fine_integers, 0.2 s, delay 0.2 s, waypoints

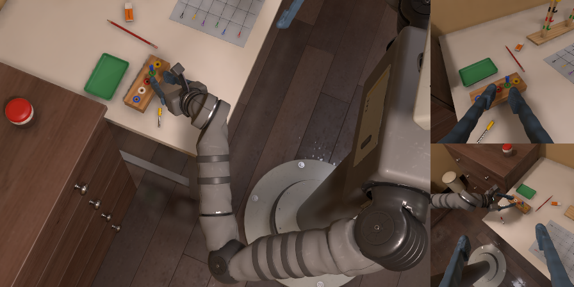R 374 -199 1208, 44 41 -80, 65 -76 -3, 124. L 596 -77 911, 65 -46 -61, -68 -71 -19, 23. Camera 349 472 2210, 5 -31 -95, -97 -25 3
37394,-19890,120774,-25945,-9455,-8562,12400,59600,-7707,91057,24329,-11170,12976,2341

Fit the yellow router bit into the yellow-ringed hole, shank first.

37395,-19902,120774,-25938,-9453,-8562,12400,59618,-6959,90902,24980,-13094,10509,2341
